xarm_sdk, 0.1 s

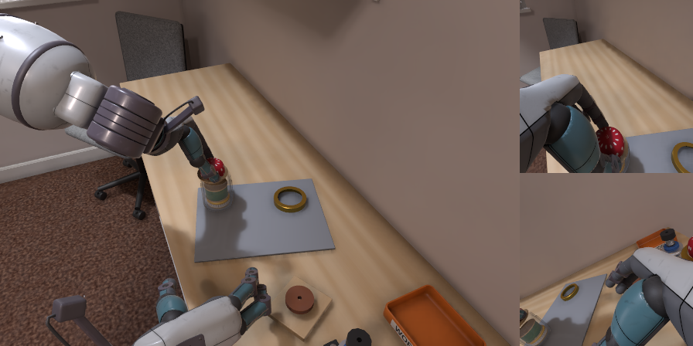R 614 199 101, 30 81 -50, 94 -35 1, 105, tips 21 -5 154, 30 121 155, 6 121 154. L 701 463 120, 45 -7 -89, -17 -99 0, 26, tips 21 -25 153, 22 -88 154, 9 -55 79. Camera 559 -123 570, 31 72 -63, 91 -42 -2
right.set_servo_cartesian([613.6, 199.4, 100.9, 179.3, -60.1, 70.4])
right.set_gripper_position(752)
right.move_thumb(21.3, -4.6, 153.7)
right.move_index(29.8, 121.1, 154.6)
right.move_middle(5.9, 120.9, 154.4)
left.set_servo_cartesian([700.6, 462.8, 120.4, -179.8, -26.9, -9.8])
left.set_gripper_position(189)
left.move_thumb(21.3, -24.8, 153.2)
left.move_index(22.3, -88.0, 154.4)
left.move_middle(8.9, -55.2, 78.7)

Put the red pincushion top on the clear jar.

right.set_servo_cartesian([613.8, 199.2, 100.9, 179.3, -60.1, 70.4])
right.set_gripper_position(755)
right.move_thumb(21.5, -5.0, 153.6)
right.move_index(29.8, 121.3, 154.6)
right.move_middle(5.8, 121.2, 154.4)
left.set_servo_cartesian([702.8, 464.1, 113.3, -179.8, -26.9, -9.8])
left.set_gripper_position(80)
left.move_thumb(22.3, -38.6, 151.1)
left.move_index(24.2, -74.1, 151.5)
left.move_middle(8.9, -55.2, 78.6)
